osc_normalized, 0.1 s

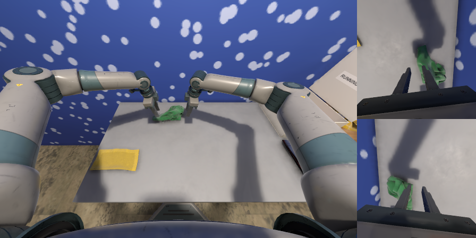R 683 -57 131, 14 14 -98, -99 0 -14, 36. L 681 143 131, 14 -14 -98, 99 0 14, 38. Base. Head 0 49. Camera 136 4 690, 66 0 -75, 0 -100 0

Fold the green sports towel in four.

[0.000, 0.000, 0.000, 0.000, 0.000, 0.000, 0.43, 0.000, 0.000, 0.000, 0.000, 0.000, 0.000, 0.40, 0.003, 0.071, 0.000, 0.000, 0.000]
